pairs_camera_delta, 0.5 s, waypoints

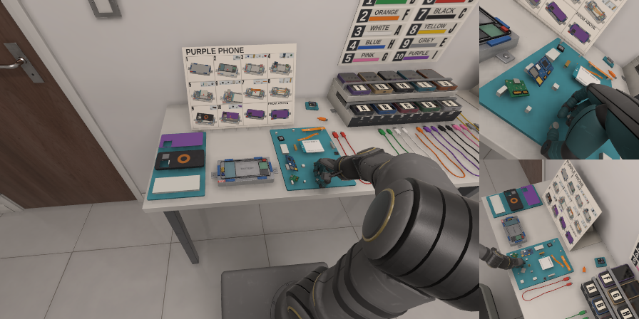R 247 66 673, -17 70 69, -3 -71 70, 10, tips 15 23 90, 15 55 92, 6 36 62. Base. Head -5 48. Camera 556, 0 -67 -74

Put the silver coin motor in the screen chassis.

position x=+0 y=+0 z=+0 grip=-8 thumb thumb_x=+0 thumb_y=+5 thumb_z=+0 index index_x=+0 index_y=-7 index_z=+0 middle middle_x=+0 middle_y=+0 middle_z=+0 | base forward=+0 left=+0 turn_left=+0.0 | head pan=-0.1 tilt=+0.0
